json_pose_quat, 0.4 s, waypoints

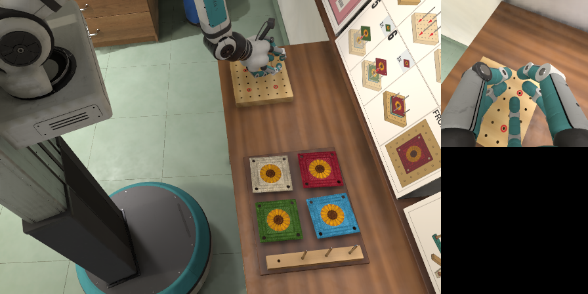R 655 108 937, 74 11 -66, -43 -68 -60, 36, tips 0 -20 146, 19 -6 147, 12 16 147, -23 31 147, -19 -6 147. Camera 242 -611 1755, 14 51 -85, 93 -37 -6
{"arm": {"position": [0.655, 0.108, 0.937], "rotation": [0.211, -0.845, 0.342, -0.354], "gripper": 0.036, "thumb": [0.000, -0.020, 0.146], "index": [0.019, -0.006, 0.147], "middle": [0.012, 0.016, 0.147], "ring": [-0.023, 0.031, 0.147], "little": [-0.019, -0.006, 0.147]}}

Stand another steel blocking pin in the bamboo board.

{"arm": {"position": [0.606, -0.036, 0.939], "rotation": [0.187, -0.812, 0.407, -0.375], "thumb": [0.000, -0.019, 0.146], "index": [0.018, -0.006, 0.147], "ring": [-0.022, 0.031, 0.147]}}
